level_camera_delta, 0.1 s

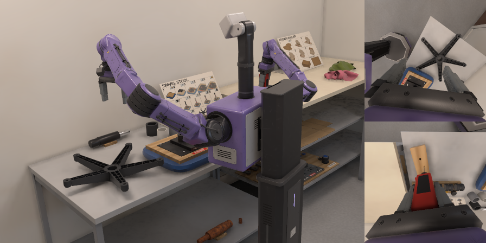R 423 628 2280, -14 98 12, -63 0 -78, 46. L -294 465 1582, 0 100 0, -87 0 49, 94. Base. Camera 1600, -2 34 94, 100 6 0

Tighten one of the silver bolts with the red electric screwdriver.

R438465499499491499490 L499501499500500500500 B500500500
